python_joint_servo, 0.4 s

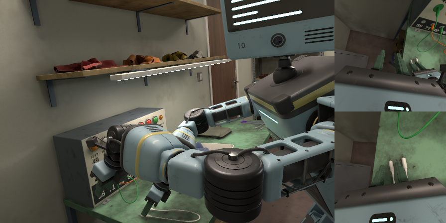R joints 105 6 -101 79 47 -76 96, 604 3 36, 54 -10 -83, -20 -98 -1, 30. L joints 113 33 -82 79 77 -63 18, 690 148 210, 49 -28 -82, -50 -87 0, 30. Torso joints 420. Base. Camera 419 783 560, 9 -98 -20, -99 -7 -10
right.servo_j([1.830, 0.100, -1.767, 1.380, 0.827, -1.330, 1.667])
right.gripper.move(0.030)
left.servo_j([1.980, 0.572, -1.436, 1.387, 1.342, -1.106, 0.318])
left.gripper.move(0.030)
torso.move(0.420)
base.move(0.000, 0.000, 0.000)

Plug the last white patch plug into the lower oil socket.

right.servo_j([1.798, 0.093, -1.778, 1.354, 0.800, -1.308, 1.673])
